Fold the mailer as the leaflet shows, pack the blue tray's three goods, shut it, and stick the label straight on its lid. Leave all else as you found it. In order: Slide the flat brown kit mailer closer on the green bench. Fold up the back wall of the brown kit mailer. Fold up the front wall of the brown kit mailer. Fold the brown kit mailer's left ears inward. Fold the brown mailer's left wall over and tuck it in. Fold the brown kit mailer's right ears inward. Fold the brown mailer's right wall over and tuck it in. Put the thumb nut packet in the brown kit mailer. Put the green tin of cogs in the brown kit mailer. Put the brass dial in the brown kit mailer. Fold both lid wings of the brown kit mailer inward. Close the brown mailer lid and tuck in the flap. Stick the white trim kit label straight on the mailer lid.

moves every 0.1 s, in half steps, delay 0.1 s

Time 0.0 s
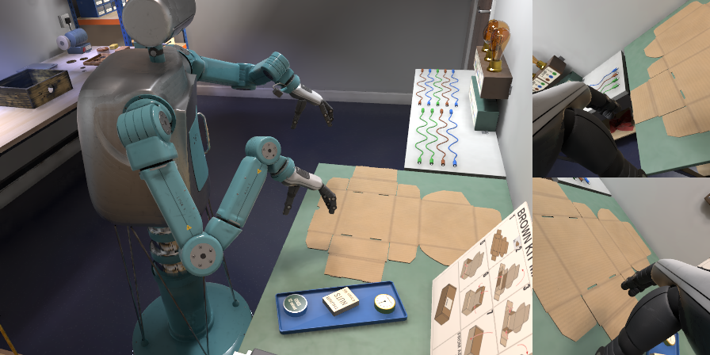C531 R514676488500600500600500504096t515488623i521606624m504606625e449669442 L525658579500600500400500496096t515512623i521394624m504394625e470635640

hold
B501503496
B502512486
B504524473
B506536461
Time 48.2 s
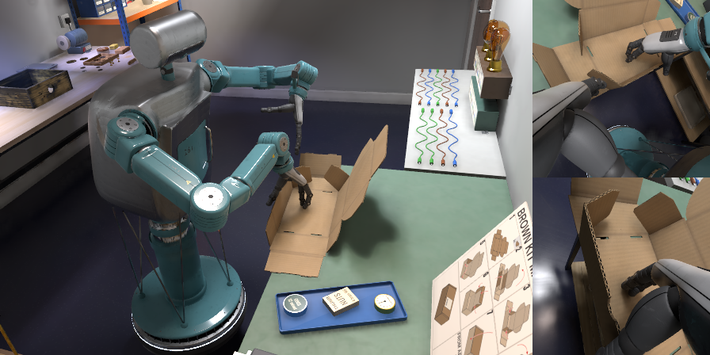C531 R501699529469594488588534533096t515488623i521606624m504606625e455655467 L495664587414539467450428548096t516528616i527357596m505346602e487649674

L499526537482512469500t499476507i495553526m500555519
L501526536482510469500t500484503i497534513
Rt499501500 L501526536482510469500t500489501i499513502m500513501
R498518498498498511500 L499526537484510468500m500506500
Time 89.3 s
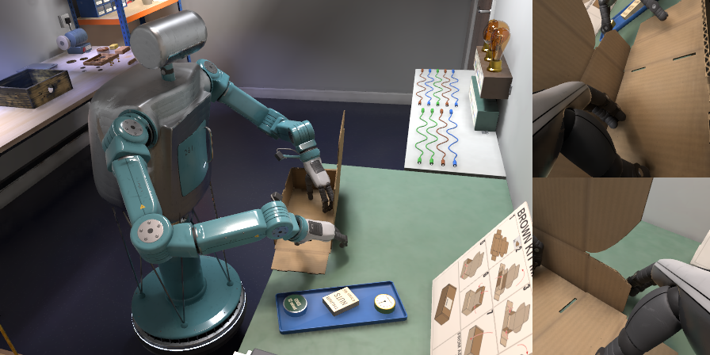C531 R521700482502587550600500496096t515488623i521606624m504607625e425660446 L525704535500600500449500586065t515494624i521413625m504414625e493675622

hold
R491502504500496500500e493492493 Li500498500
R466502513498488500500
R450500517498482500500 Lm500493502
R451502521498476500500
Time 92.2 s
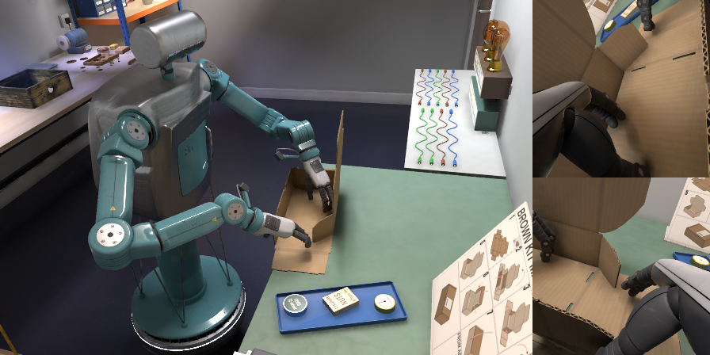C531 R499700489517587546594500467096t515488623i521606624m504607625e403656440 L525704535501600500449501586066t515493624i521412625m504413625e493675622

R565502508494502503500 Lt501500500
R556500530485492507500
R541500555475486509500 L498528502503500504500t500500501m499487501
R529500570469484510500t501501500
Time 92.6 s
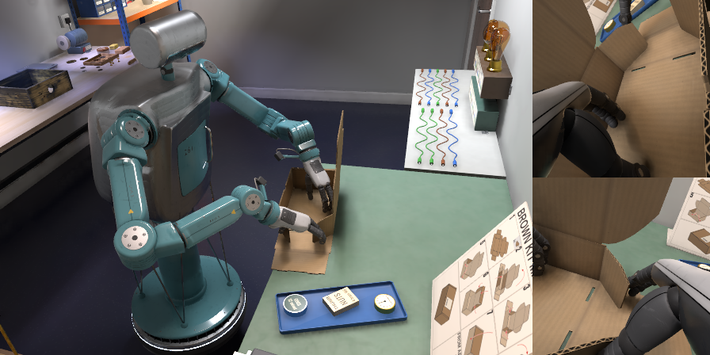C531 R510699493514590541594500467096t514487623i521606624m504607625e415662444 L525704535501600500449501586066t515493624i521413625m504413625e493675622

R521500571471488507500 Lm499489501
R516500566479494506500t504501500 Lt501500500i500501500m500492501
R512504563487498505500t505499500e554508537 Lt501495499i500504500m500500501
R511506561491500504500t508499501 Lt501488499i500508500m500504500
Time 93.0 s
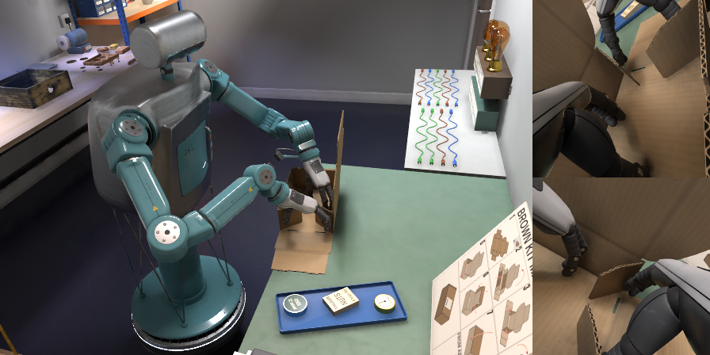C531 R514699505507597524596500473096t511490623i518605624m504607625e430665452 L525704535501600500449500586067t514494625i521413625m504410625e493675622

R510504545492502501500t506497500i503502500 Lt501483499i500510500m500506500
R506502523t504497499i503502499 Lt501487500i500506500
Ri501501500 Lt501491500i500502500
Rt501498499m501501500 L499528504t501495500i500501500m500502500
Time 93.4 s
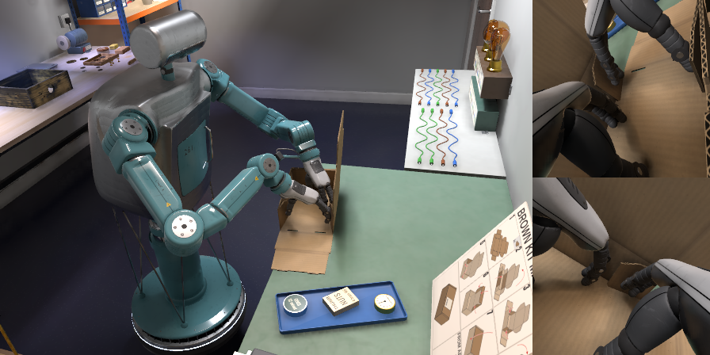C531 R515700513506598520596499472096t518488623i522604625m503606625e438667459 L525704534500600500449500586061t515491624i521417625m504413625e493675622

Rt502498499i499502499 Lt501497500i500499500
Rt501498499 Lt501498500i500498500m500501500
Lt501499500
hold
Rt500499499 Lt501500501i500497501m500500501
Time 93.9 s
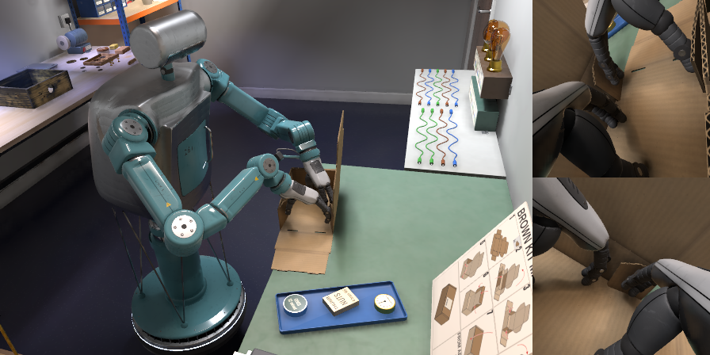C531 R515700513506598520596499472096t519488622i521606624m504606626e438667459 L525704534500600500449500586062t515491624i521417625m504413625e493675622

Rt500500499
Rt498501499m501501499 Li500497500
Rt499502500 Lt501501500
Rt496503501
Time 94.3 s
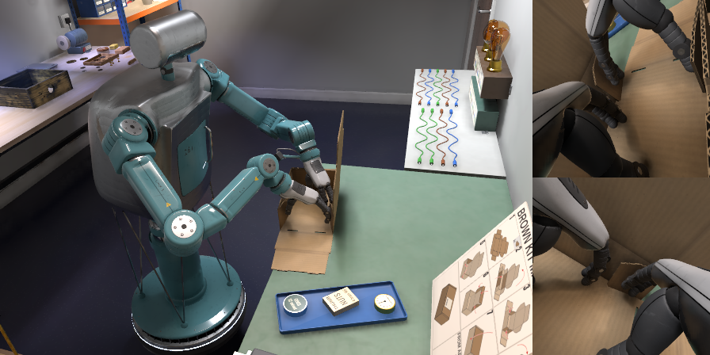C531 R515700513506598520596499472096t518489622i521606624m504606625e438667459 L525704534500600500449500586062t515492624i521416625m504413625e493675622

Rt498503501
Rt498502500m501502500 Li500498500
Rt503501500
hold
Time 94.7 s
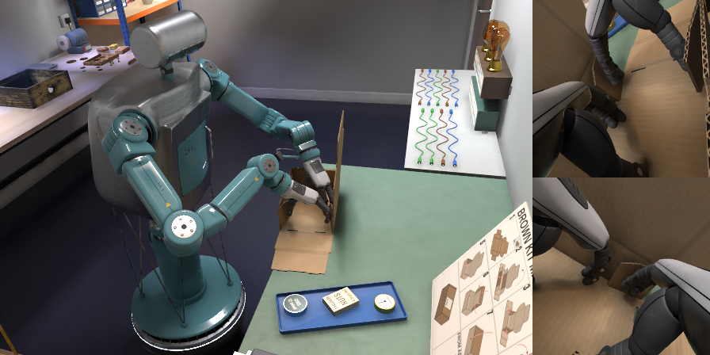C531 R515700513506598520596500472096t516493623i521606624m504606625e438667459 L525704534500600500449500586062t515492624i521416625m504413625e493675622

Rt499500500
Rt502499500
Rt501499500
hold
Rt500499500
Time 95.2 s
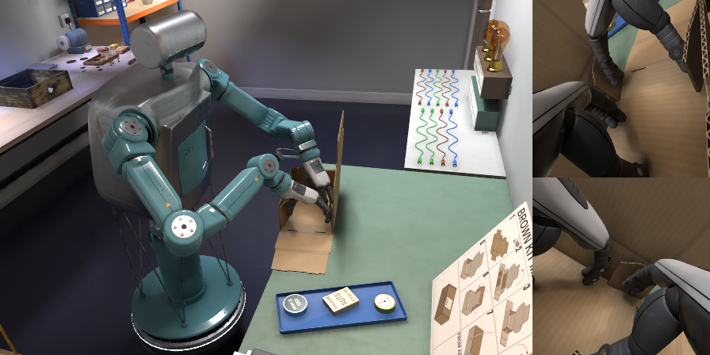C531 R515700513506598520596500472096t518493623i521606624m505606625e438667459 L525704534500600500449500586062t515492624i521416625m504413625e493675622

Rt499499500
Rt497499499m500501500
Rt501498499
hold
Rt501499500
hold
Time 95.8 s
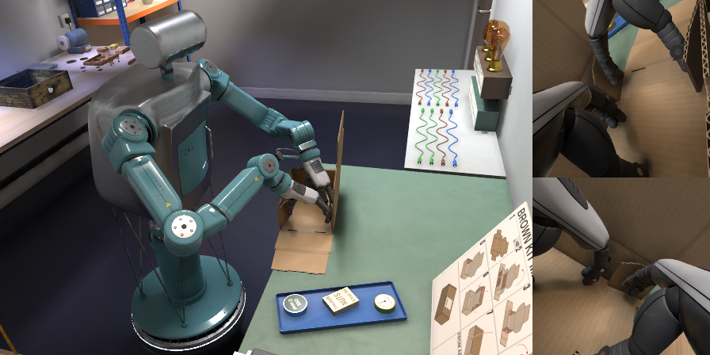C531 R515700513506598520596500472096t518492622i521606624m504606625e438667459 L525704534500600500449500586063t515492624i521415625m504413625e493675622

Rt497500500
R500502490t502500500
R488500459t502499500
R481496428498500502500t502499500
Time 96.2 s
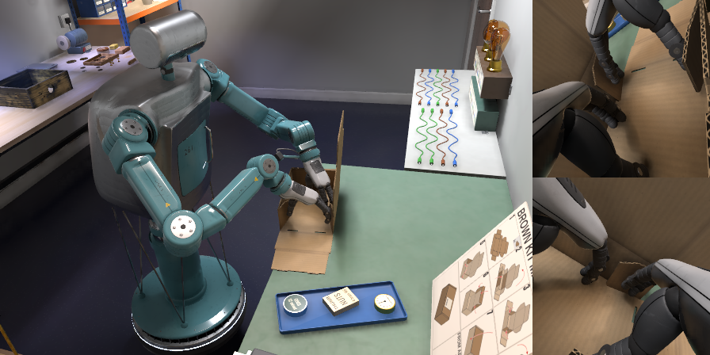C531 R515700512506598520596499473096t518493623i521606624m505606625e438667458 L525704534500600500449500586063t515492624i521415625m504413625e493675622

R478490415494496509500t499499500
R484488413488494514500t498499500m500499500
R492488412487494517500t498497500
R502492414485492517500t498496500e493460473
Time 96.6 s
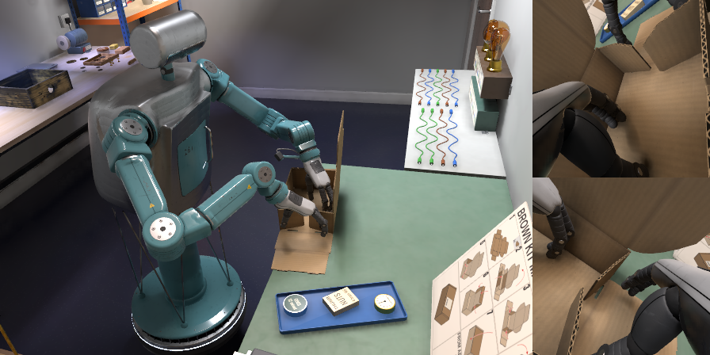C531 R510697494499599514597504475096t518492623i521606624m505607625e430661449 L525704534500600500449500586063t515492624i521415625m504413625e493675622

R515494416485492517500t498496500
R525500424486494515500t501497500 L499526506
R528516442492496510500t500499500 L499520506
R526530463t499500500 L499514506
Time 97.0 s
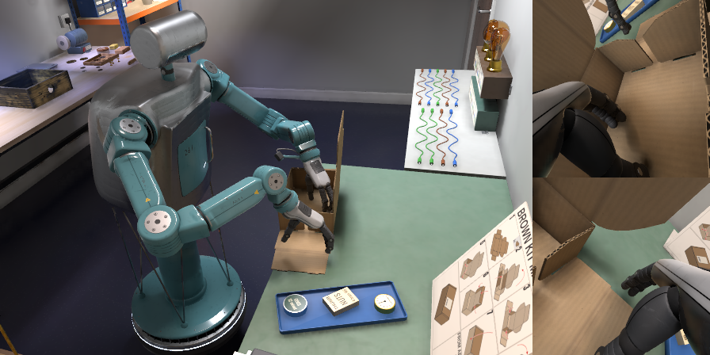C531 R512696477488599504597513479096t517488623i521606624m505606625e430654446 L525704534500600500449500586063t515492624i521415625m504413625e493675622

R513536481 L499510504
R497530496498500500500 L499508504
R482518503498502500500 L499508504502502502500
R474506505500506500500 L496508503502504502500t500501500m500501500
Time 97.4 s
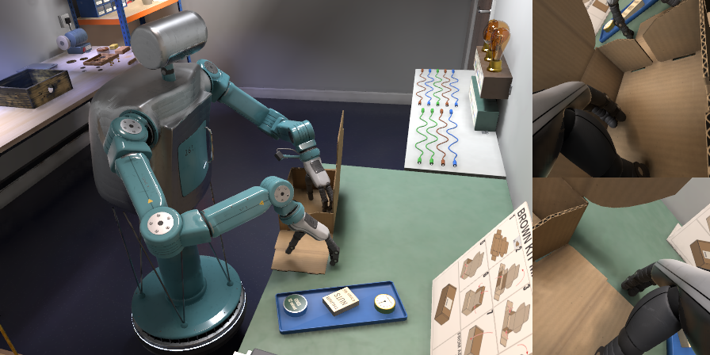C531 R514703473486599503597514479096t516488623i521606624m505606625e430656447 L525704535500600500449500586064t515492624i521414625m504413625e493675622

R469504506500508500500 L496508503502506502500t500502500i500499500m500500501
R471504506500510500500m499499500 L496508501503510504500
R472504505500510502500 L496508503503510504500
R478504504500508502500m499498501 L496508503502508502500i500499500m500499500
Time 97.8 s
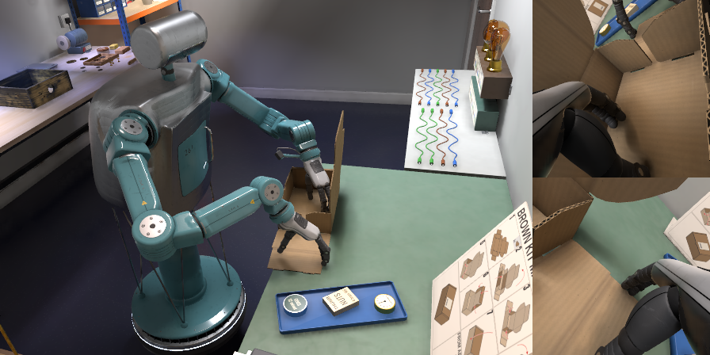C531 R508703474488599504596513473096t515488623i521606624m504608625e426656445 L525704535500600500454500589065t515493624i521413625m504414625e493675623

R484504503500506502500 L498508502502506502500
R490504502500504502500m499496501 L498508500502504502500
R496504501 L500510500m500498501
R500500498m500495501 L498514500
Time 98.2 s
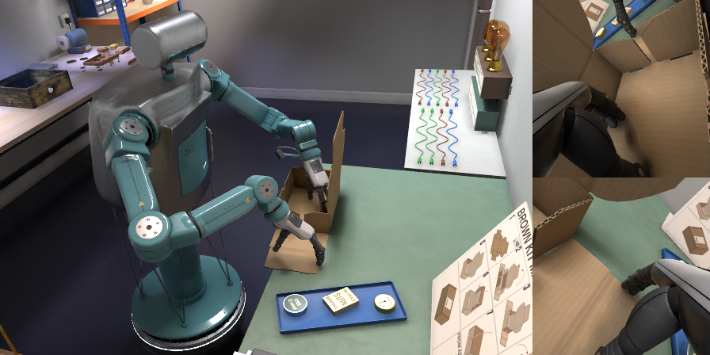C531 R505703475488599504594513470096t515488623i521606624m504609625e424656444 L524704535500600500457500590066t516494624i521413625m504414625e494675623

R506488497m500494502 L498522500t499500500
R507478497 L498526500m501497501
R506484499m500495501 L498526502
Lt499498500
